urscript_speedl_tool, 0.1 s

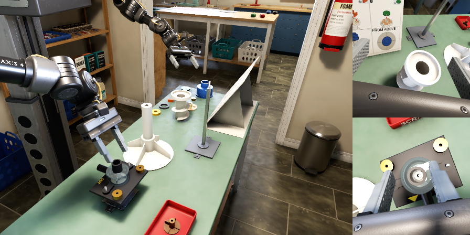R -162 439 539, 45 85 -27, -56 3 -83, 48. L 62 371 1140, 42 41 -81, -84 -17 -52, 110. Base. Camera 1356, 1 51 86, 100 -2 0

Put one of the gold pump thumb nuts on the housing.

speedl(in_tool([0.046, -0.022, -0.051, -0.05, -0.27, 0.20]), a=5) # right
rq_move(143) # right
speedl(in_tool([0.000, 0.000, 0.000, 0.00, 0.00, 0.00]), a=5) # left
rq_move(0) # left
set_base([0.000, 0.000, 0.00])
